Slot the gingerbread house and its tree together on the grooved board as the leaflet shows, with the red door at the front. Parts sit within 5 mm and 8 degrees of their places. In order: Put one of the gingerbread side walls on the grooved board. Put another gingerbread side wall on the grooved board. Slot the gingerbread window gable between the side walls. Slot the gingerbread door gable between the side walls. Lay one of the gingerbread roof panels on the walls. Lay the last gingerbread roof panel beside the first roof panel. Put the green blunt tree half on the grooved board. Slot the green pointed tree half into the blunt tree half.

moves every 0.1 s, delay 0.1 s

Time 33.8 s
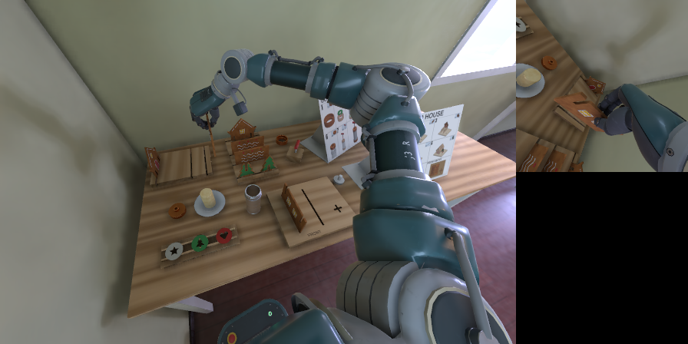C549 R459583371487592538404498473001t515538625i522553624m504554624r490540566l479539559e561542327 E474549

R555489473500499499500e552506473
R556496473
R555502472
R555508473500500499500
R554514473
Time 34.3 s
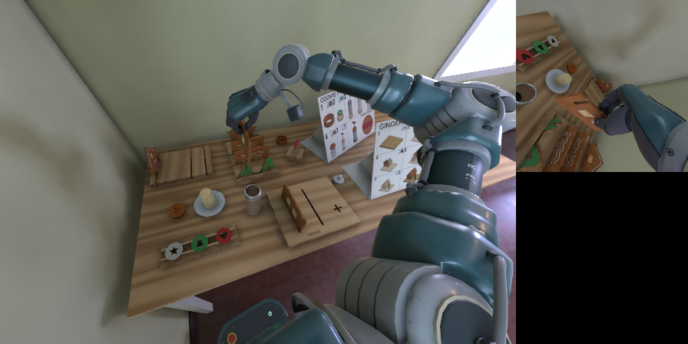C549 R488579357487591538404498471001t515538625i522553624m504554624r490540566l479539559e588546312 E474549

R553520474500499499500
R552524475
R551526475500499498500
R550528475
R549529475501500499500e521523444
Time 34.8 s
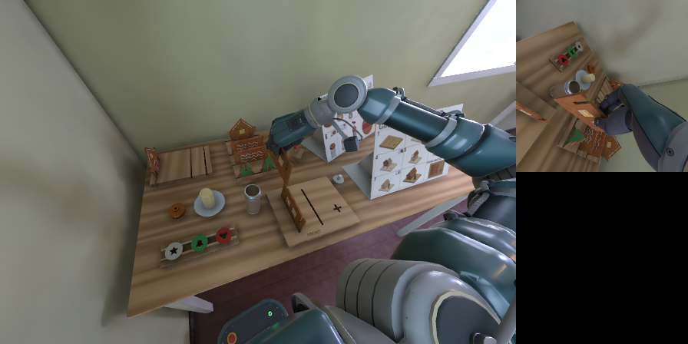C549 R516590344488591539404500471001t515538625i522553624m504554624r490540566l479539559e608558287 E474549

R548531476e517523442
R545535477500499499500e512520445
R540539479e507513452
R530539484e504509463
R520537489500500499500e501506476
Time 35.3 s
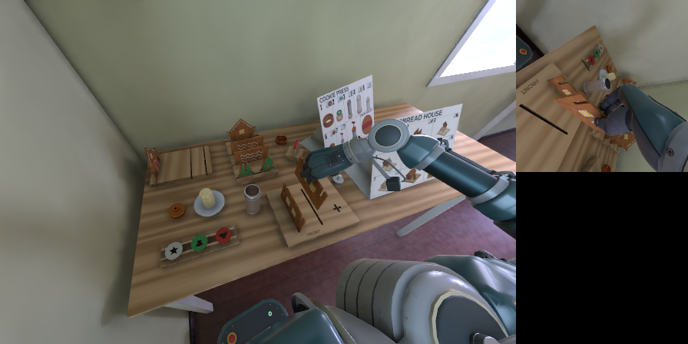C549 R541609332488591540405500470001t515538625i522553624m504554624r490540566l479539559e616568259 E474549

R510529495
R504521498
R500511499
R499505499
hold
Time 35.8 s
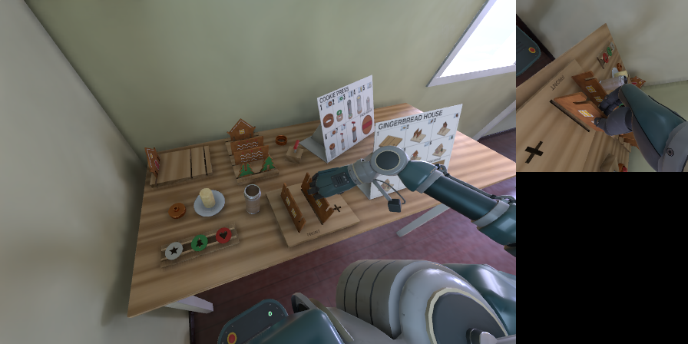C549 R547623330488591540405501470001t515538625i522553624m504554624r490540566l479539559e617570252 E474549

hold
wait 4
R499499500
R498499501
hold
hold
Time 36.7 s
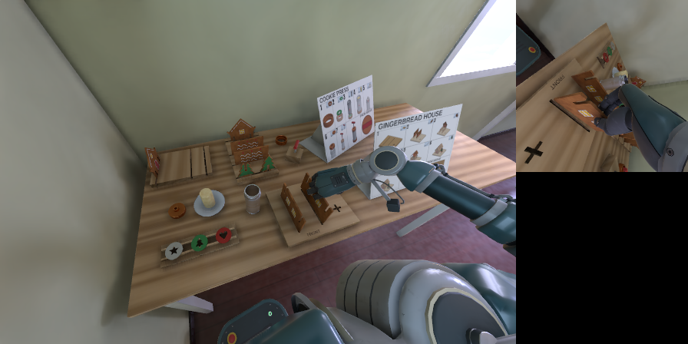C549 R547623330488591540405501470001t515538625i522553624m504554624r490540566l479539559e617570253 E474549

hold
R500504502501501498500
R500508504502503497500
R499507503
R498504500501501499500
R499502499
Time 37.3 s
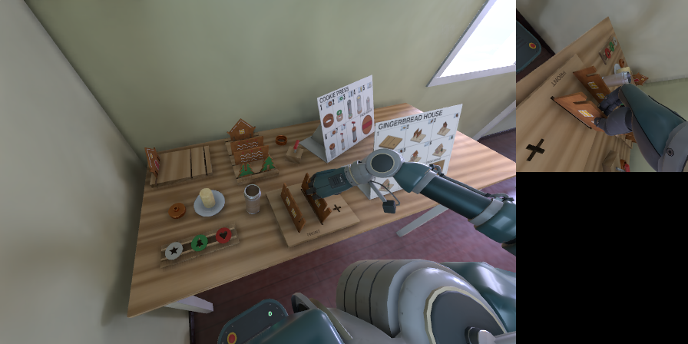C549 R547625331492591541404504472001t515538625i522553624m504554624r490540566l479539559e617569254 E474549

R499502499
R499502499
R499502499
R499502498
R500502497
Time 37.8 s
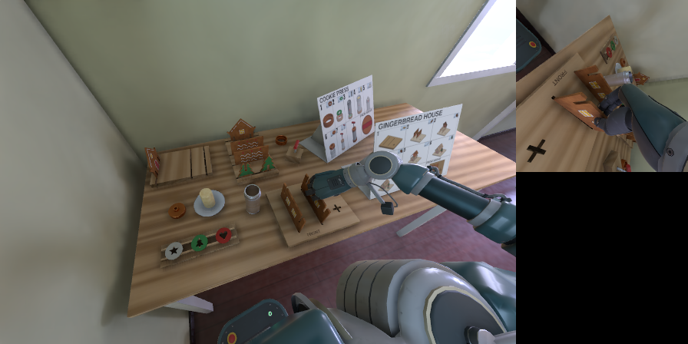C549 R547627332492590542404504473001t515538625i522553624m504554624r490540566l479539559e617569254 E474549

R500502496
R500502497499500500500
R499502499498500499500
R498503502497500499500
R498503503497500499500
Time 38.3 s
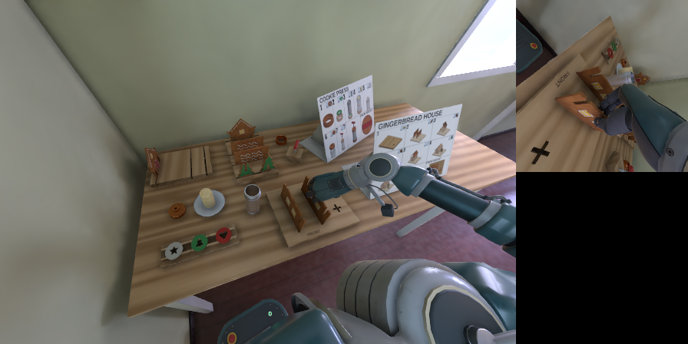C549 R547628331493591541404504473001t515538625i522553624m504554624r490540566l479539559e617569254 E474549

R498502502497500499500
R498501501498500499500
R498501500498500499500
hold
R499500500500500500500
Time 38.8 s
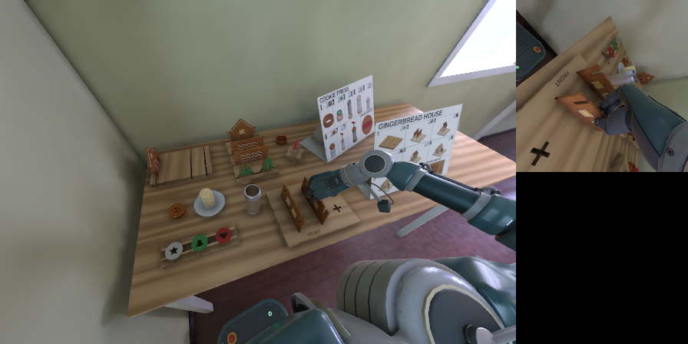C549 R547630332494593536404505472001t515538625i522553624m504554624r490540566l479539559e617567258 E474549

hold
R500499499
hold
R499499499
hold
R500503500
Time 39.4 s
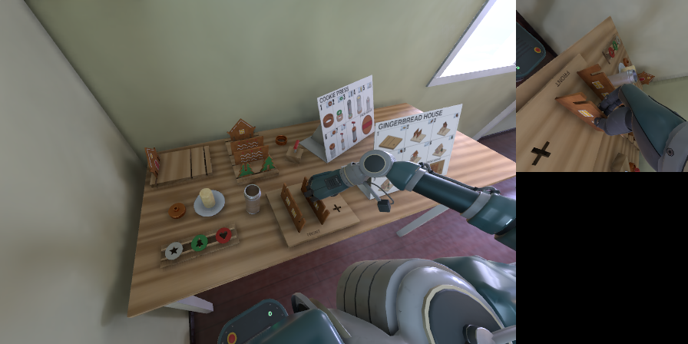C549 R547630332494593536404505472001t515538625i522553624m504554624r490540566l479539559e617567258 E474549

R500506500
R500504500
hold
hold
hold
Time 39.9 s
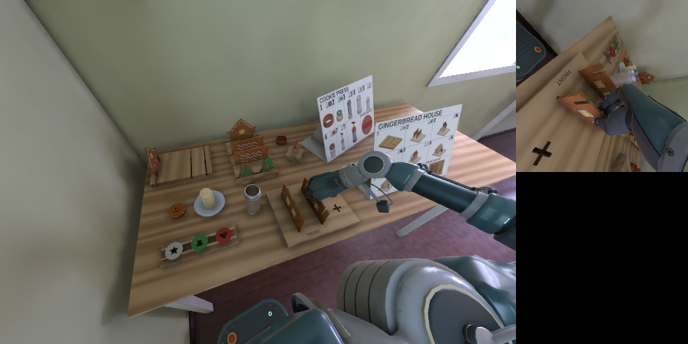C549 R547631332494593536404505472001t515537625i522553624m504554624r490540566l479539559e617567259 E474549

Rt499502500i499499500m500500501
Rt500499500i500499500m500499500
R499502500i500501500m500501500
Rt500499499i500501499m500501499
Rt500499500i500503500m500503500
Rt500498500i500503500m500503500
Rt500492500i501510501m500509501
R499497499m501509501
